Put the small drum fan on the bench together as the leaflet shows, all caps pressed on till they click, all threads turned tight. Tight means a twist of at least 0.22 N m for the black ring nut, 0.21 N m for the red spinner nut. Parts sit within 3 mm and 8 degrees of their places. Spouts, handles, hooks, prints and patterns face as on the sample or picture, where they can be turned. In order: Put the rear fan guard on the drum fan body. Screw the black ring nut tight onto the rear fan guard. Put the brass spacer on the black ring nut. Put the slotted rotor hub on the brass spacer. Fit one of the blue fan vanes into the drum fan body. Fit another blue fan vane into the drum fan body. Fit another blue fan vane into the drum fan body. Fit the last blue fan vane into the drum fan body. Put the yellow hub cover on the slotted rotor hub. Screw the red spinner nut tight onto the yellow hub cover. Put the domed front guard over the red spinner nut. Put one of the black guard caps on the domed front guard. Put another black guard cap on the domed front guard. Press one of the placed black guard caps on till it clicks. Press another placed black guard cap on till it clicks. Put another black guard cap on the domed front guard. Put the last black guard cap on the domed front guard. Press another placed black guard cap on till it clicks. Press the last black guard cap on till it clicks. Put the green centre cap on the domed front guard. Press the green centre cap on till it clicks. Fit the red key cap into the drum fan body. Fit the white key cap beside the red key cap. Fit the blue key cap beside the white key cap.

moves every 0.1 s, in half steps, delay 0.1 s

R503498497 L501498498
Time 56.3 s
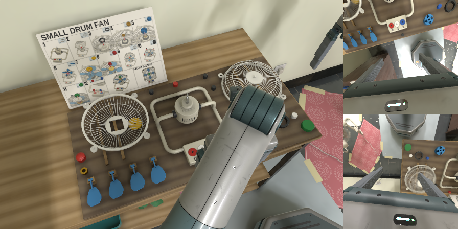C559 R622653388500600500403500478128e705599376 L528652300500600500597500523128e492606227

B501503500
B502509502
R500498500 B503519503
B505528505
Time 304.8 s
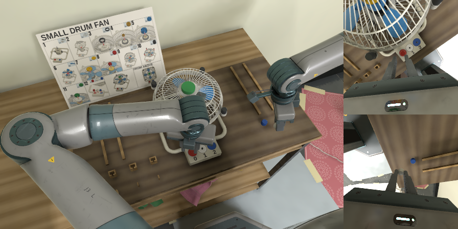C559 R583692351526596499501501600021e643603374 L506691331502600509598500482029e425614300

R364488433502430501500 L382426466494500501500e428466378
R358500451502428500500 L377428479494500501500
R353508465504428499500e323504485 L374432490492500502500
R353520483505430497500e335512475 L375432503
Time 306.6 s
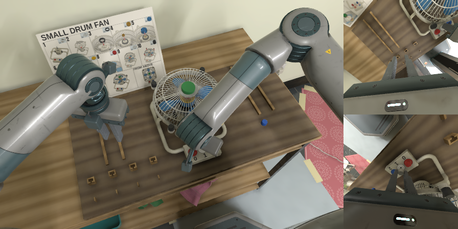C559 R520697337517594529414500551021e572606366 L452661327500600500598500481029e405606258

hold
hold
hold
hold
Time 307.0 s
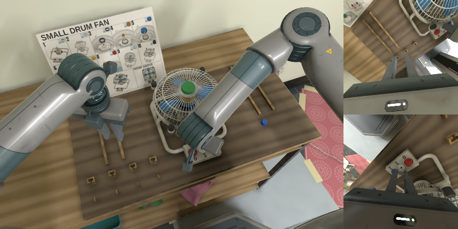C559 R520697338517594529414500551021e572605366 L453661328500600500598500481029e405606258

R501500498
R503502497
R503508497
R504512499
R502516500
R502516500
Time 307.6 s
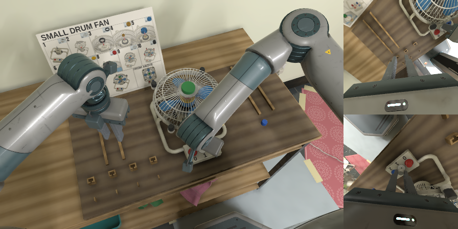C559 R520699338517594529414500551021e572606366 L453661328500600500598500481029e405606258

R502516500
R502514500
hold
hold
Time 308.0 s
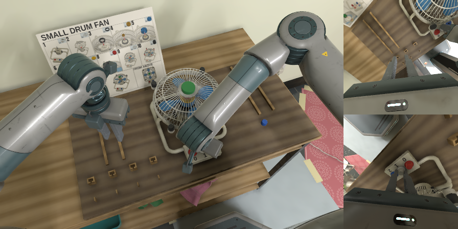C559 R520702338517594529414500551021e572608366 L453661328500600500598500481029e405606258

hold
R504506499
R504510499
R506514500
R506518500
hold
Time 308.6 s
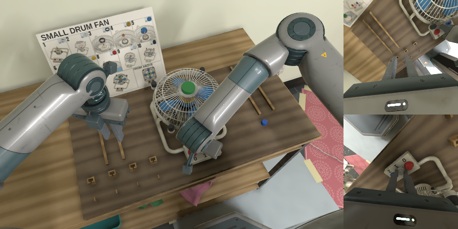C559 R520702338517594530414500551021e571609366 L453661327500600500598500481029e405606258

hold
R506506500500502498500
R504496499
R504492499
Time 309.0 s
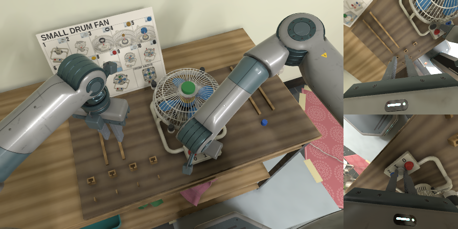C559 R520702338517594530414499551021e571609366 L453661327500600500598500481029e405606258

hold
hold
hold
hold
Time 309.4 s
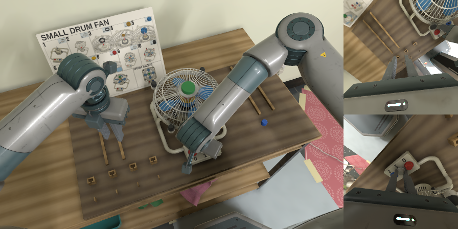C559 R520702338517594529414500551021e571609366 L452661328500600500598500481029e405606258

R504492499500500500510
R504492499500500500508
hold
hold
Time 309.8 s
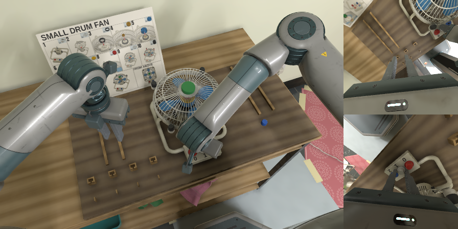C559 R520702338517594529414500551030e572608366 L453661328500600500598500481029e405606258

R501498498
R499484494
R501468489
R525456483495500503500
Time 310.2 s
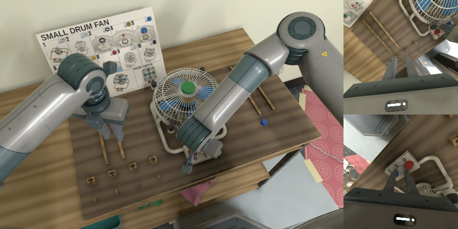C559 R520701338517594529414500551029e572608366 L453661328500600500598500481029e405606258

R558458483485500508500
R599472492477500514500e636494550
R628492501471500517500e684512559
R640506516468500520500e714522549
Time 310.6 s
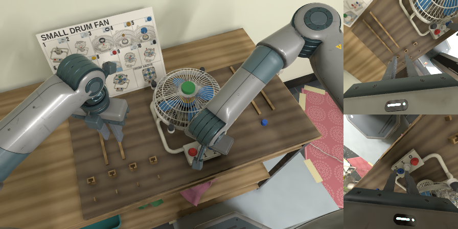C559 R528694335514596523414500551029e582605370 L452661327500600501598500481029e405606258

R637512528468500520500e733524532
R627512545468500518500e738532511
R617512557468500518500e736544488
R611510573468500518500e727552468 L501498498
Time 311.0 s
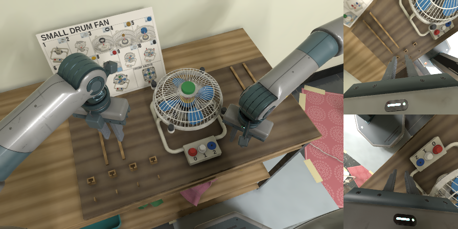C559 R554696342500600501414500551029e632610378 L453661328500600500598500481029e405606258

R610510586468500518500e712554451
R605508591469500518500e679550443
R597508589471500517500e638542443
R577506576477500514500 Le503498505
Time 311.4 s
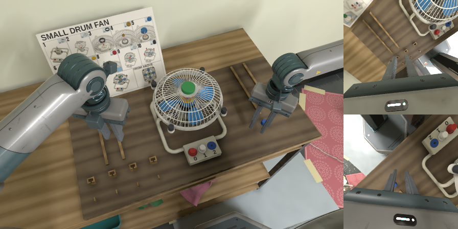C559 R570698355490598483414500551029e660617371 L453661328500600501598500481029e405606258

R555504556482500511500
R533500533489500507500
hold
R507500502
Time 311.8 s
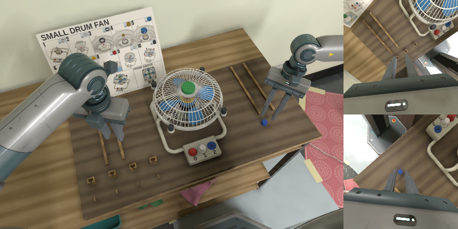C559 R581699366483594471414500551029e674621365 L453661328500600500598500481029e405605258

hold
hold
R500498498
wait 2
R498498499
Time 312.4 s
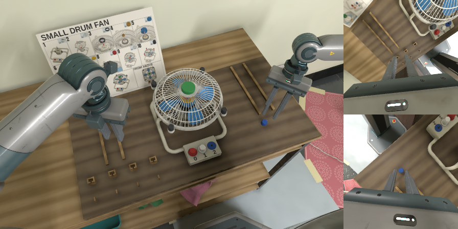C559 R582699367483594471414500551029e674622365 L453661328500600500598500481029e405605258

hold
hold
hold
R499500496500500500507
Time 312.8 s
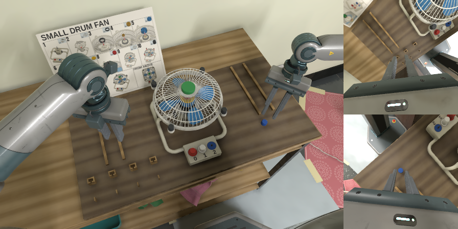C559 R581699367483594471414500551029e674622365 L453661328500600500598500481029e405605258

R499510494
R496524491
R493536487
R492542485
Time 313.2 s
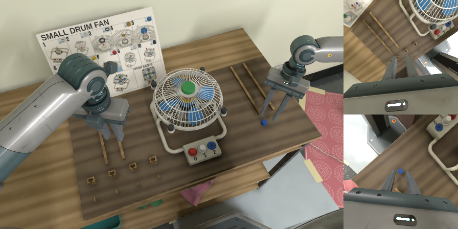C559 R581702366483594470414500551036e674623365 L453661328500600500598500481029e405605258

R492540485
R495532487
R496518493
hold
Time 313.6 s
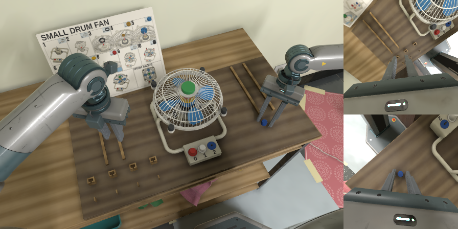C559 R579708364483594470414500551036e672626366 L453661328500600500598500481029e405605258

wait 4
R502498500
hold
hold
R502498500500500500464
hold
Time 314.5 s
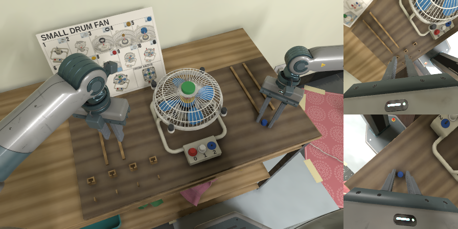C559 R579709364483594470414500551036e672627366 L453661328500600500598500481029e405605258

hold
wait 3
R502490500
R505476505
R497454497502508500500
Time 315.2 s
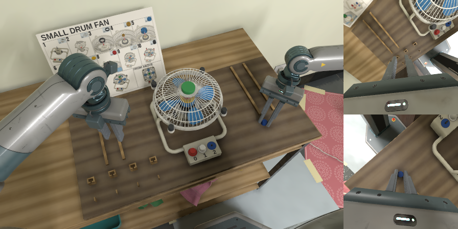C559 R579709364483594470414500551021e672627366 L453661328500600500598500481029e405605258

R480432478503522497500
R453428452505540495500e484456508
R425438430505554495500e460454520
R401456418503564497500e430458532
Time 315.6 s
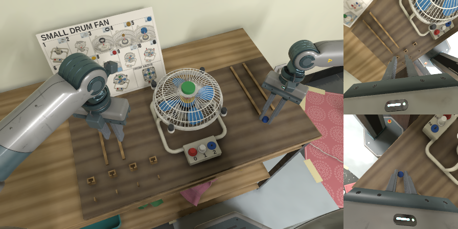C559 R576699361481595474420500561021e672622366 L453661328500600500598500481029e405605258

R383472420502568500500e405464542
R372486427500570502500
R363498438499572504500
R361508448500570506500
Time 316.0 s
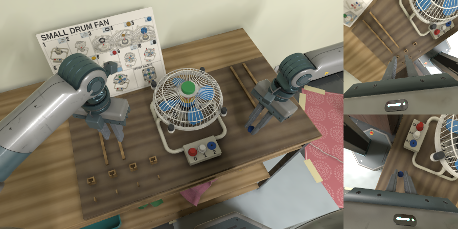C559 R557693348475596486450500587021e657614372 L453661328500600500598500481029e405605258

R365516462498566507500
R383518476498558509500e368520523
R411518489498546509500
R442514498500530506500
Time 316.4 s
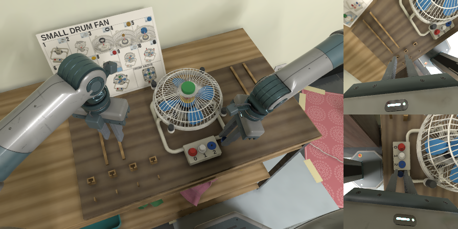C559 R534695340469595496487500599021e630616378 L453661328500600500598500481029e405605258

R471508501499516504500
hold
hold
hold
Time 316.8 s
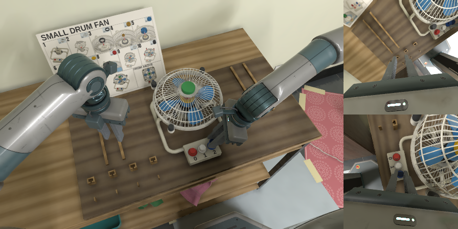C559 R526697340466594500501500600021e622618379 L453661328500600500598500481029e405605258

R504500499
R506502499
R506508499
R503512497
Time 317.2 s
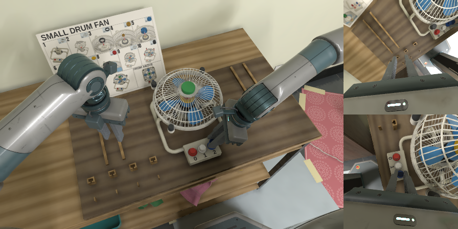C559 R526698340466594500501500600021e623618379 L453661327500600500598500481029e405605258

R501514498
R501516498
R502516500502500500500
R502514500
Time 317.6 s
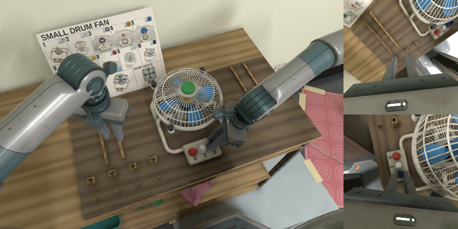C559 R526701339466594500501500600021e622620379 L453661328500600500598500481029e405605258

R502510500
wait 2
R501506498
R502510500
R502514500
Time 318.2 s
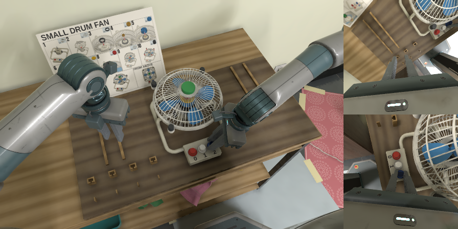C559 R526702340466594501501499600021e622622379 L453661327500600500598500481029e405605258

R502518500
hold
hold
R501506498
